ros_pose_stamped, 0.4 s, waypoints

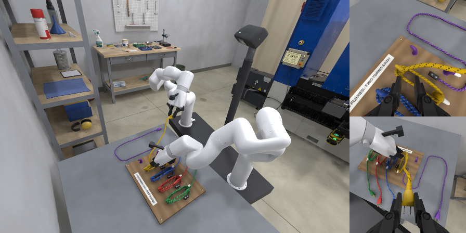R 340 -80 272, 52 34 -78, 54 -84 -1, 23. L 525 99 98, 43 -44 -79, -72 -70 0, 26. Camera 770 698 858, -41 -72 -56, -89 45 8
right_pose: {position: {x: 0.3398, y: -0.0804, z: 0.2722}, orientation: {x: -0.906, y: -0.263, z: -0.317, w: 0.095}}
right_gripper: {position: 0.0233}
left_pose: {position: {x: 0.5251, y: 0.0986, z: 0.0983}, orientation: {x: 0.871, y: -0.367, z: 0.300, w: 0.126}}
left_gripper: {position: 0.0262}

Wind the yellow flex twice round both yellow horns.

right_pose: {position: {x: 0.2942, y: -0.0670, z: 0.2720}, orientation: {x: -0.909, y: -0.282, z: -0.294, w: 0.092}}
right_gripper: {position: 0.0005}
left_pose: {position: {x: 0.5198, y: 0.1340, z: 0.1278}, orientation: {x: 0.881, y: -0.344, z: 0.303, w: 0.119}}
